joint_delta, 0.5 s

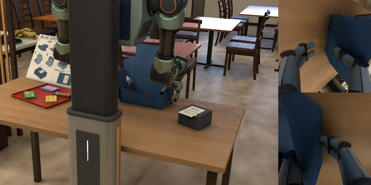R joints 9 -9 80 4 -85 89, 482 -125 18, 7 22 -97, 4 -98 -22, 3, tips 0 -25 143, 12 -4 144, -12 -4 143. L joints 16 15 71 54 -96 88, 483 206 81, -7 -64 -76, 5 -77 64, 45, tips 0 31 145, 12 -31 146, -12 -31 146. Torso joints 840. Base. Camera -1281 -653 715, 88 35 -33, 38 -92 3

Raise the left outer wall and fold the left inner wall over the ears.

R501500488497507499497t500524490i500483490m500487494 L462438590459526522502t500501501i500500500m500500500 B500500500
